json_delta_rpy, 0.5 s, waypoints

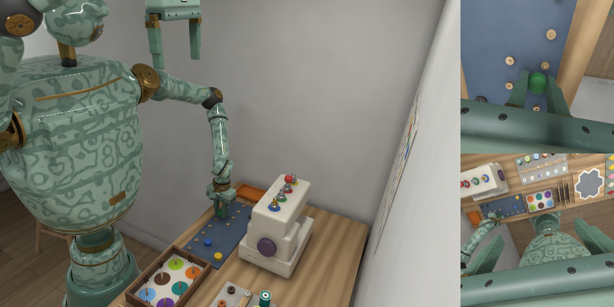R 382 11 712, 6 0 -100, 0 -100 0, 110. L 290 366 39, 1 -2 -100, -100 7 -1, 27. Base. Camera 801 -520 847, -42 78 -46, 87 50 4

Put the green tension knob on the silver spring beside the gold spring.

{"right": {"position": {"x": -0.2, "y": -0.1, "z": 0.1}}, "left": {"position": {"x": 53.1, "y": -17.0, "z": 145.6}, "rotation": {"roll": 0.3, "pitch": 0.7, "yaw": 34.5}, "grip": 0.18}, "base": {"forward": -0.1, "left": 0.0, "turn_left": 0.0}}
